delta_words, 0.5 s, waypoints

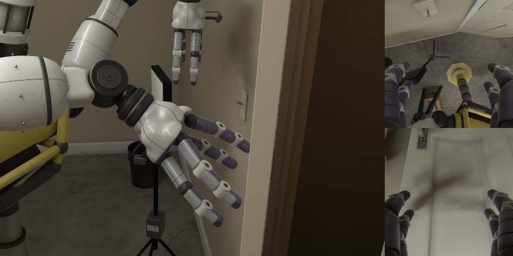R 103 569 952, 81 56 -16, 20 0 98, 202, tips 29 -117 235, 29 117 235, -29 117 235, -29 -116 235. L 2 575 1719, 0 100 0, -7 0 -100, 202, tips 29 117 235, 29 -117 234, -29 -117 234, -29 117 234. Camera 1892, 1 43 90, 100 -3 0

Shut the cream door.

R right 50 near 10 tipaway 0t500500500i500500500m500500500r500500500 L right 0 tipaway 0
